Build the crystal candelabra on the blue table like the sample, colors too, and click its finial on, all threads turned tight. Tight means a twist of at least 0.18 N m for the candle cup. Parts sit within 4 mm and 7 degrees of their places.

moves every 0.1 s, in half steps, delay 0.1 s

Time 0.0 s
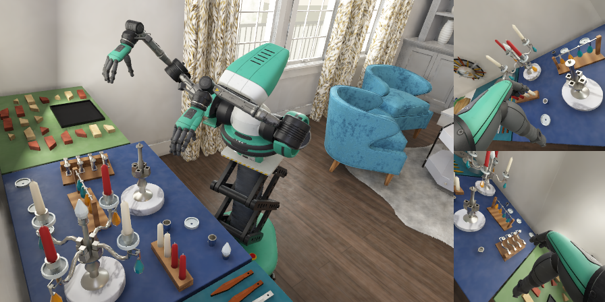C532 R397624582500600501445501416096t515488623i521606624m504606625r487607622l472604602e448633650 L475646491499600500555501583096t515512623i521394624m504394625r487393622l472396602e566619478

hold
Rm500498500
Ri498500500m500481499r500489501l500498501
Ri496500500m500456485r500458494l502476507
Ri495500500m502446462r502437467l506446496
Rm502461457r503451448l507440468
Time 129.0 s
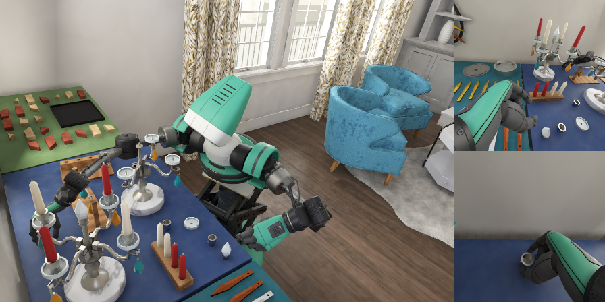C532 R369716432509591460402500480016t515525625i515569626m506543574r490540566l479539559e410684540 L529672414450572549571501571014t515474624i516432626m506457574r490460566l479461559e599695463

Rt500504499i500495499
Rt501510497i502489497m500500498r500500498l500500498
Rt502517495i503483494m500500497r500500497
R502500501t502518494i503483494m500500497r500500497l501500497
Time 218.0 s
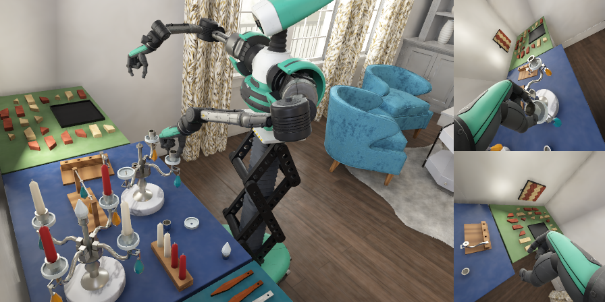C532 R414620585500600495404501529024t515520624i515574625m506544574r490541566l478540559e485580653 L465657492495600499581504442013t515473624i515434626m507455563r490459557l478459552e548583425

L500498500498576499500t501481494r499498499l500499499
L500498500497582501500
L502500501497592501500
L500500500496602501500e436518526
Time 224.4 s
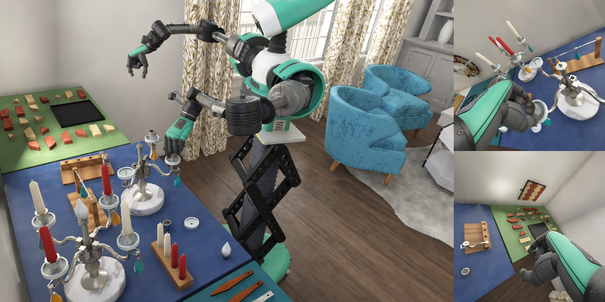C532 R414620585499600495404501529024t515520624i515574625m506544574r490541566l478540559e485581653 L465657492495600501552502586016t515475625i515431625m506456574r490460566l478461560e521590440

L499500502499516502500t501481495i502516495m500500497r500500497l501500497
L502498501497528501500t501480494i502518494m500500497r500500497
L500498500497550501500i502518495m500500497r500500497l501499497
L501500498496572499500t501482495i503518495m500500497r500500497e557484459
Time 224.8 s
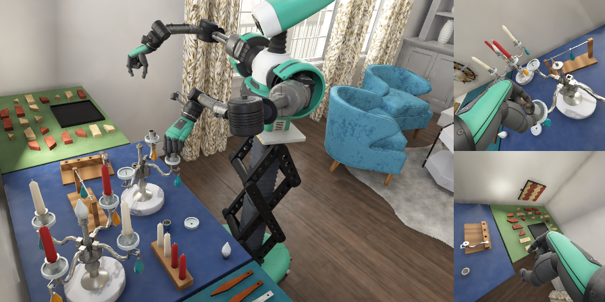C532 R414620585499600495404501529024t515520624i515574625m506544574r490541566l478540559e485581653 L465657492494600501560503580013t515472624i515433625m506456571r490460563l479461557e522590438

L501498498496592501500m500500497r500500497l500500498
L500498500496604501500m500500497r500500497l500500498
L502500501497610501500e592492454
L502500501497608501500m500500497r500499498l500499498
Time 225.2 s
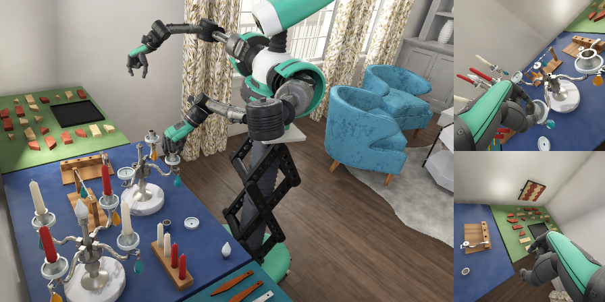C532 R414620585499600495404501529024t515520624i515574625m506544574r490541566l478540559e485580653 L465657492495600500594504533013t516472624i516433625m506456567r490460559l479460554e536588430

L502500501497600501500
Re500500500 L502500501497590501500e532474492
L500498500497582501500m500499498r499499499l500499498
L500498500498574499500
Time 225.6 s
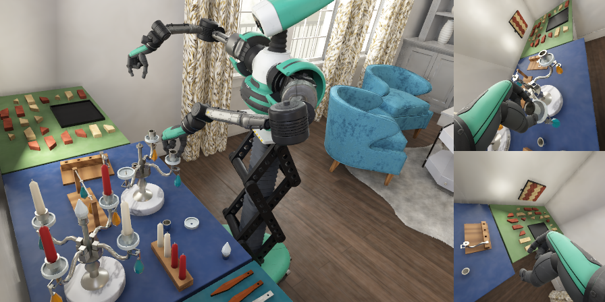C532 R414621585499600495404501529024t515520624i515574625m506544574r490541566l478540559e485580653 L465657492495600500594504465012t516472624i516433625m506456564r490459558l478459552e548585425

L500500500498570499500e487484506
L500500500497570501500r500499499
L501498498497576501500
L500498500497582501500
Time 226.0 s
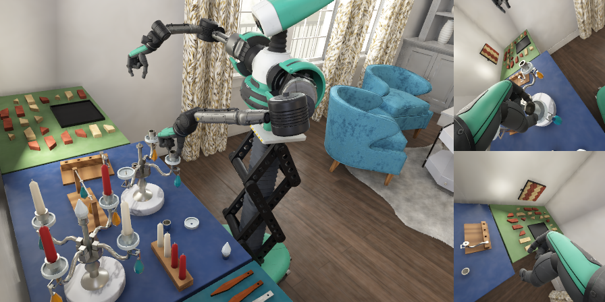C532 R414621585499600495404501529024t515520624i515574625m506544574r490541566l478540559e485580653 L465657492495600500566503425013t516472624i516433625m506455563r490458557l478458551e546581426

L500500500498590499500e454524516
L501500503496600501500
L501498503496608501500
L501498503496612501500e418516545
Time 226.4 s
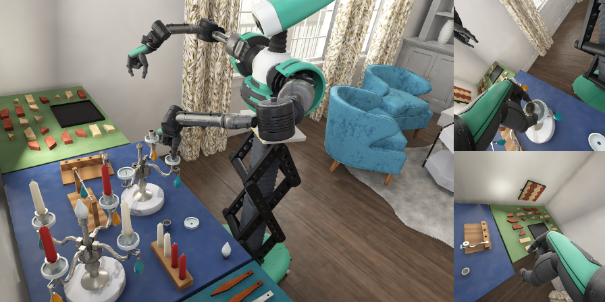C532 R414620585499600495404501529024t515520624i515574625m506544574r490541566l478540559e485580653 L465657492494600500512501401013t516472624i516433625m506455563r490458556l478458551e538586429

L502500501496612501500
L502500501494610500500e419498561
L502498501494610500500
L502498501493610502500e436492562
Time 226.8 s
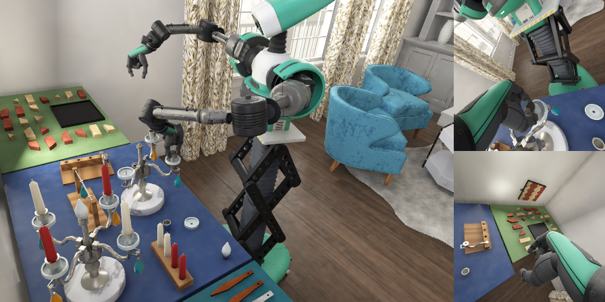C532 R414621585499600495404501529024t515520624i515574625m506544574r490541566l478540559e485581653 L465657492494600501440497420013t516472624i516433625m506455563r490458556l478458551e522589439

L503500499493610502500
L503500499493610502500e455484554
L503498499494604500500
L501498498494592500500
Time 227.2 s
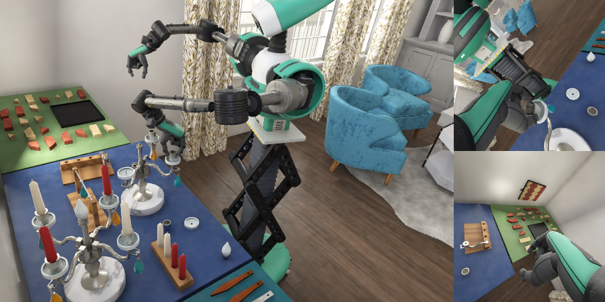C532 R414621585500600495404501529024t515520624i515574625m506544574r490541566l478540559e485581653 L465657492494600502402494483013t516472624i516433625m506455563r490458556l478458551e511588450

L503500499496572501500
L503500499495550502500e492486512
L501500498497530501500
L501498498
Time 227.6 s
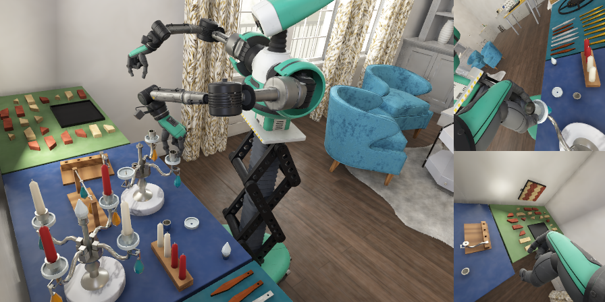C532 R414621585500600495404501529024t515520624i515574625m506544574r490541566l478540559e485580653 L465657493495600501406494534013t516472624i516433625m506455563r490458556l478458551e507585455

hold
Lt499482494r500499500
hold
Lt499486496i502514496
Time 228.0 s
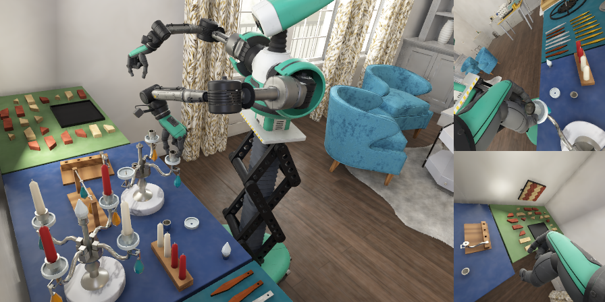C532 R414621585499600495404501529024t515520624i515574625m506544574r490541566l478540559e485580653 L465657492495600501408495539013t516472624i516433625m506455563r490458556l478458551e507585456

L503498499500492500500t500495499i500505499
L503498499500482500500t501500500i500499500r500501500
L500500500502460501500t501501500i500498500
L500500500502436501500t501501500i500498500e513510481
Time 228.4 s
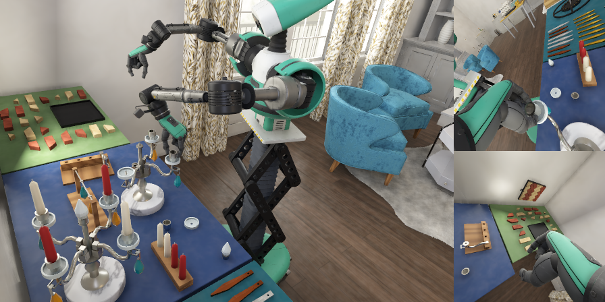C532 R414620585499600495404501529024t515520624i515574625m506544574r490541566l478540559e485580653 L465657492495600501406495534016t515474624i515433625m506455563r490457556l478458551e507585455

L501500498504410501500t501501500i500498500
L499498497504394499500t500501500e532508458
L499500497506386500500t500502500i501500500m500500501
L499500497506384500500t500501500i500501500
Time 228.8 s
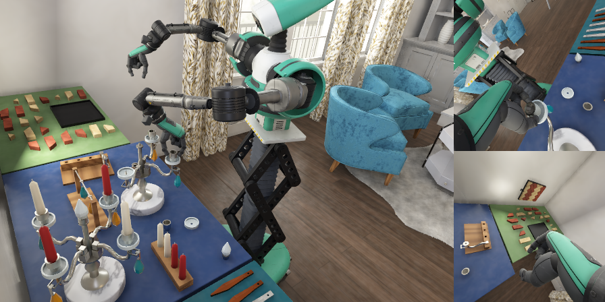C532 R414620585499600495404501529024t515520624i515574625m506544574r490541566l478540559e485580653 L465657492494600500402494479018t516476624i515430625m506455563r490458556l478458551e511587450

L503500499506384500500t500502500i499500500m500501505r500501504l500502504e566506434
L503498499506384500500t500501500
L501498498506382500500e584492436
L501500498508382501500r500500501
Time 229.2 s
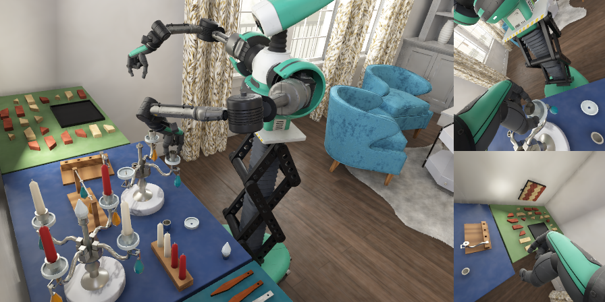C532 R414620585500600495404501529024t515520624i515574625m506544574r490541566l478540559e485580653 L465657492495600499446496416019t516477624i515430625m506456567r490459559l478460554e523588438

L500498500508382503500e590486449
L502498501506386502500i501501500
L502496501506402502500e564464476
L502500501506418502500
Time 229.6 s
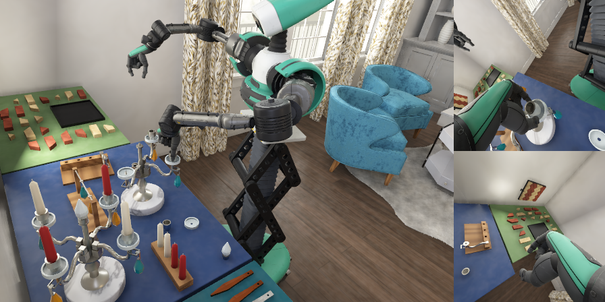C532 R414620585499600495404501529024t515520624i515574625m506544574r490541566l478540559e485580653 L465657491495600499524500403020t516477624i515429625m506456568r490459560l478460555e540586428

L500498500504428501500
L501500503503432499500
L501498503504434499500e516492497
L501500503504434499500e515526493
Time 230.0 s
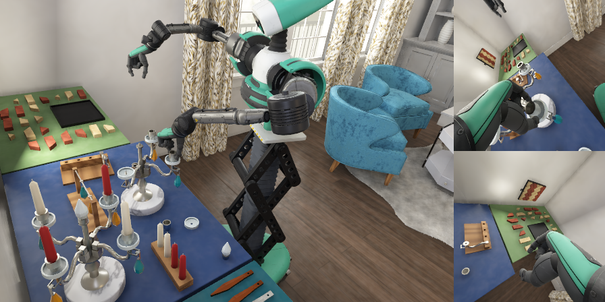C532 R414621585500600495404501529024t515520624i515574625m506544574r490541566l478540559e485580653 L465657491495600500569503428020t516477624i516429625m506456568r490459560l478460555e546579427

L502500501503430499500e515552488
Re500496500 L501498498503418499500i499500500m500500502r500500502l501500502e502560494
L499498497504406501500
L498498499503414503500
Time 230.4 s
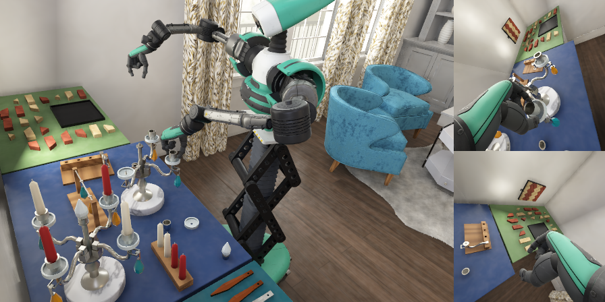C532 R414620585499600495404501529024t515520624i515574625m506544574r490541566l478540559e485580653 L466657492496600500595504469020t516477624i516429625m506456568r490459561l478460555e549587425

L497498501501436503500
L499500502502466501500m500500501
Lt499500500m500500502r500501501l500500501
L500500500500498500500i500499500m500500502r500500502l500500502
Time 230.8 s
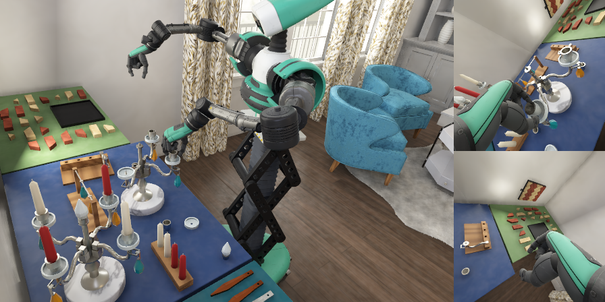C532 R414621585499600495404501529024t515520624i515574625m506544574r490541566l478540559e485580653 L465657492494600501599506514020t516477624i515429625m506456570r490459562l479460556e543591427

Li500499500m500500502r500500502
Lm500500502r500500502
Lt500495500i500505500m500500503r500501502l500501502
L500500500501502498500
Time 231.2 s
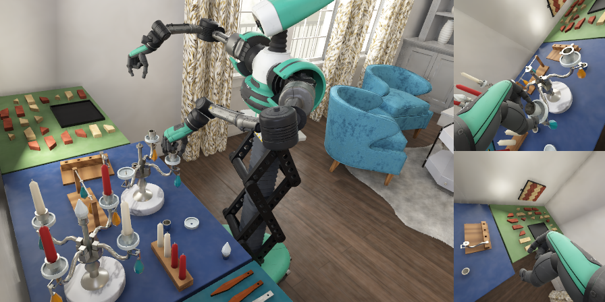C532 R414620585499600495404501529024t515520624i515574625m506544574r490541566l478540559e485580653 L465657492494600501599506515020t515477624i515428625m506456572r490459565l478460558e542591427

L500500500499504497500t500495500i500505500
L500500500499506497500t500499500i500502500
L499500502500506500500t501488497i502513497m500500499r500499499l501499499
L500500500500506500500t502475492i504525491m500500497r500500497l501500497
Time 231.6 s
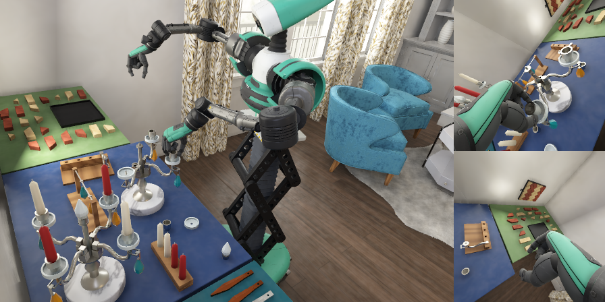C532 R414620585499600495404501529024t515520624i515574625m506544574r490541566l478540559e485580653 L465657492495600500599504513015t515474625i515431626m506457574r490460566l478461560e542591427

L500500500500510500500t504466486i506534485l501500497
L500500500500518500500m500500497r500500497l501500497
L502498501499536502500t504466485i506533485m500500497r500500497l501500497
L502500501497560501500t503466486m500500497r500500497
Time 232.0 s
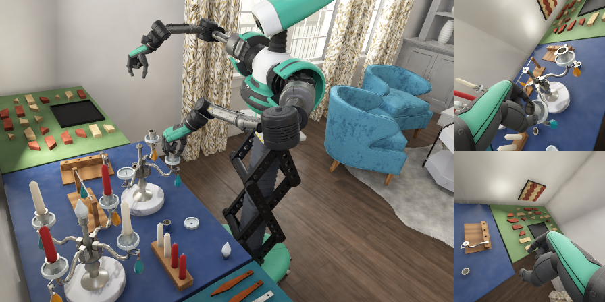C532 R414620585499600495404501529024t515520624i515574625m506544574r490541566l478540559e485580653 L465657492495600501600504505012t516472624i515434625m507456571r490460563l479461557e544591427

L500500500496576501500t502467486m500500497r500500497l500500498e529484491
L500500500496582499500
L500500500497582501500m500500497r500499497l500499498
L500500500497580501500
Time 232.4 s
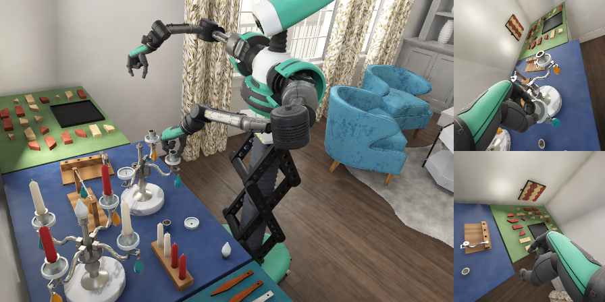C532 R414620585499600495404501529024t515520624i515574625m506544574r490541566l478540559e485580653 L465657492496600500591504460011t516471624i515434625m507456568r491460559l479461554e549588425

L501500498497580501500m500500497l500499498
L500498500496582501500r499499499
L502498501497586501500
L501498503497588501500t501467486m500499499r499499499l500499499
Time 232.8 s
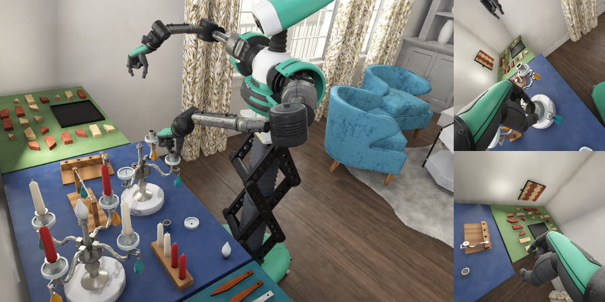C532 R414620585499600495404501529024t515520624i515574625m506544574r490541566l478540559e485580653 L465657491495600499557502418011t517471624i515434625m507456564r490459557l479460552e547588426

L502500501497584501500e448512520
L502498501497572501500
L502498501497560501500r500498499
L501498503498546499500
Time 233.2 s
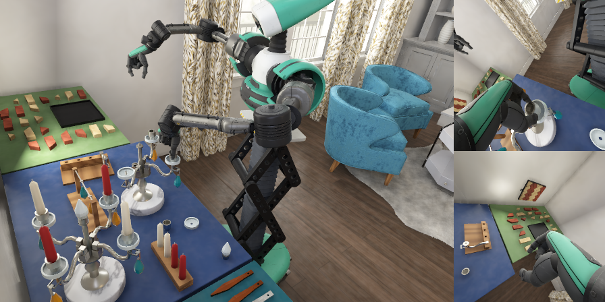C532 R414621585500600495404501529024t515520624i515574625m506544574r490541566l478540559e485581653 L465657492494600500505500400012t516471624i515434625m507455563r490458556l478459551e538591429

L502500501498536499500
L502500501498532499500
L502500501497530501500
L502500501497530501500
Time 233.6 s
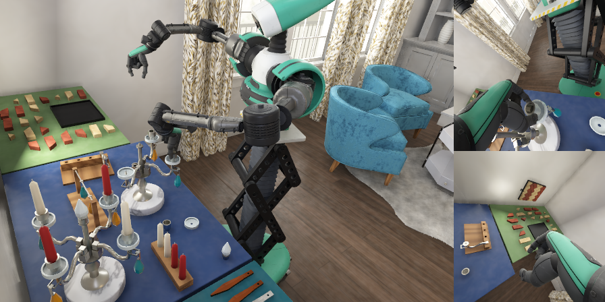C532 R414620585499600495404501529024t515520624i515574625m506544574r490541566l478540559e485581653 L465657492494600501477499403012t515471624i515434625m507455563r490457556l478459551e531592432

L503500499498530499500e475496517
L502500501498530499500
L502498501498530499500
L503500499498530499500
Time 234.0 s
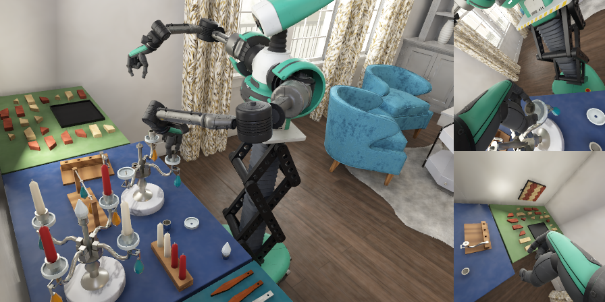C532 R414620585499600495404501529024t515520624i515574625m506544574r490541566l478540559e485580653 L465657492494600500458498409012t515471624i515434625m507455563r490457556l478459551e527592435

L503500499498532499500
L502500501497530501500
L502500501497530501500
L503500499498530499500
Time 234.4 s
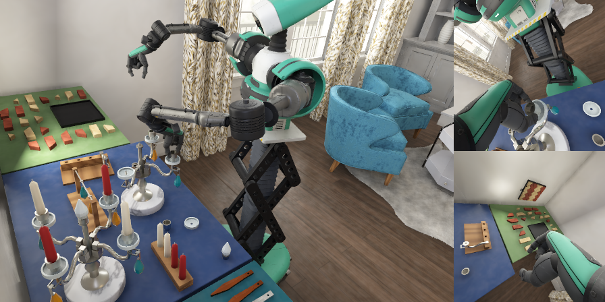C532 R414621585500600495404501529024t515520624i515574625m506544574r490541566l478540559e485580653 L465657492494600500440497420012t516471624i515434625m507455563r490457556l478459551e523592438

L503500499498530499500e479494518
L503500499498524499500
L503498499500518500500
L504500499500512500500t499467486
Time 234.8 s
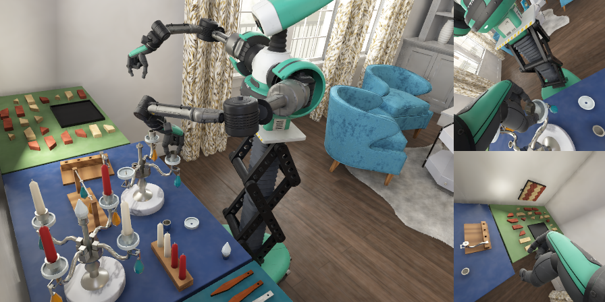C532 R414621585500600495404501529024t515520624i515574625m506544574r490541566l478540559e485580653 L465657492494600500426496433012t518471624i515434625m507455563r490457556l478459551e519592442

L504500499500510500500
L504500499498510499500
L503500499498510499500
L503500499497512501500t497467486i506534485
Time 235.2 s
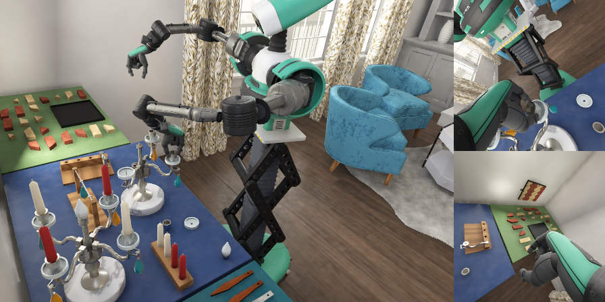C532 R414621585500600495404501529024t515520624i515574625m506544574r490541566l478540559e485580653 L465657492494600501421496439012t518471624i515434625m507455563r490457556l478459551e518592443

L503500499499512502500
L504500499500512500500
L503500499500510500500
L503500499498510499500
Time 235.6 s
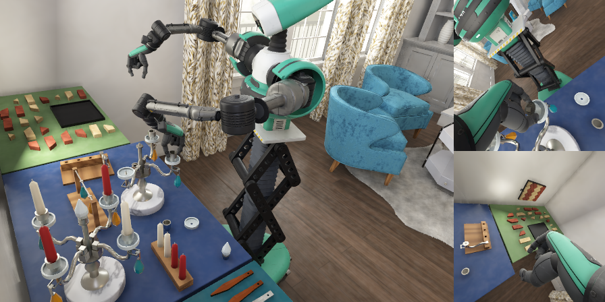C532 R414621585499600495404501529024t515520624i515574625m506544574r490541566l478540559e485580653 L465657492494600501417495445012t518472624i515434625m507455563r490457556l478459551e517592444

L503500499498510499500
L503500499498512499500
L503500499500512500500
L503500499500512500500
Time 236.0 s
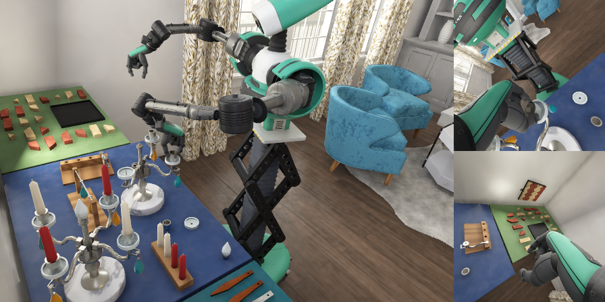C532 R414621585500600495404501529024t515520624i515574625m506544574r490541566l478540559e485580653 L465657492494600501413495450012t518472624i515434625m507455563r490457556l478459551e515592445

L504500499500510500500t496467486
L502500501500496500500
hold
hold
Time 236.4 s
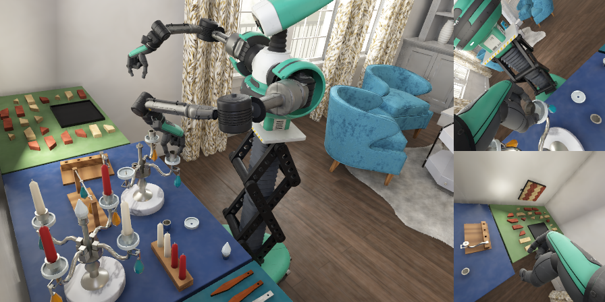C532 R414621585500600495404501529024t515520624i515574625m506544574r490541566l478540559e485580653 L465657492494600501411495454012t518472624i515434625m507455563r490457556l478459551e515592445

hold
hold
Lt497482494i503518494
Lt500501500i500501500
Li500499500
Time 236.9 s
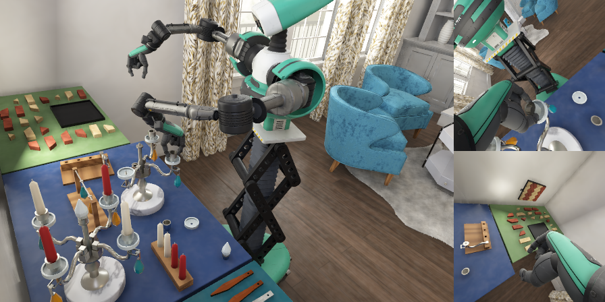C532 R414621585499600495404501529024t515520624i515574625m506544574r490541566l478540559e485580653 L465657492494600501413495452013t518472624i516434625m507455563r490457556l478459551e515592445

L501498498t499501500i500499500
Lt499501500i500498500
Lt499502500i500498500
Lt499507500i500494500m500501504r500502504l500500502
Lt498505500m500500506l500501503
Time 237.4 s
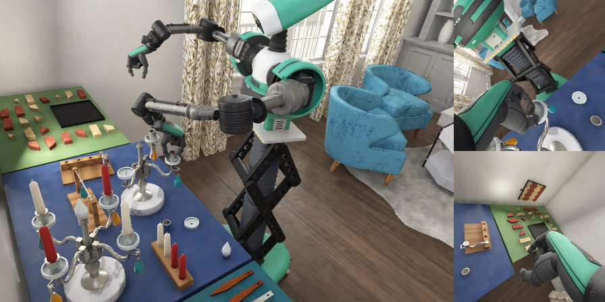C532 R414620585499600495404501529024t515520624i515574625m506544574r490541566l478540559e485580653 L465657492494600501412495452017t517475624i515430626m507455563r490457556l478459551e515592445

Li500498500m500500506r500502507l501502506
Lm499500506r500500504l500501503
Lm499501505r500500504
Ll500500502
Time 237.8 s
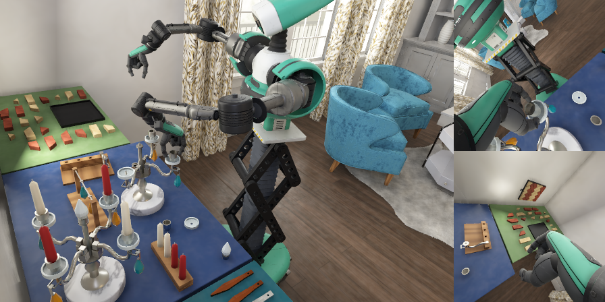C532 R414620585499600495404501529024t515520624i515574625m506544574r490541566l478540559e485580653 L465657492494600501412495452024t516480624i515426626m506456571r490459562l478460556e515592445

Lm500500502r500500502
Lr500500502
Ll500500502
Lt499502500i499498500r500501501
L500490500t499503500i499497500l501500501
L502480501i500498500
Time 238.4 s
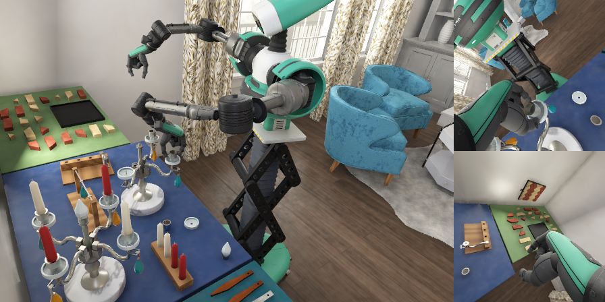C532 R414620585499600495404501529024t515520624i515574625m506544574r490541566l478540559e485580653 L465657492494600501412495452024t515480624i515426626m506457574r490459566l478460559e515592445

L502472501i500499500
L503472499
L503472499
L501474496
